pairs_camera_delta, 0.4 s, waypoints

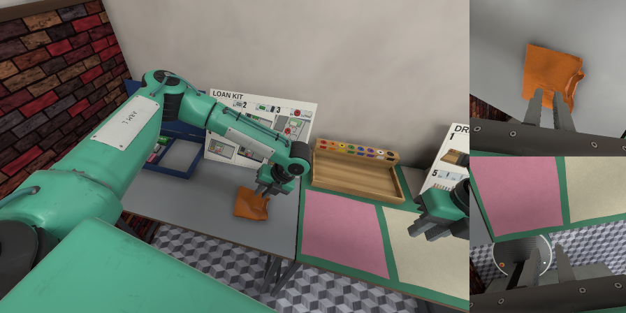R 406 165 426, 0 68 73, 96 21 -19, 22. L 90 126 674, -36 58 73, 91 39 14, 16. Base. Head 24 46. Camera 659, 0 -69 -73

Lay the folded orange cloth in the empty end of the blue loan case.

R: position x=-1 y=-1 z=+0 rotation rx=+0.0 ry=+0.1 rz=-0.1 | L: position x=-99 y=-7 z=+23 rotation rx=-5.2 ry=+17.7 rz=-17.1 | base forward=+0 left=+0 turn_left=+0.0
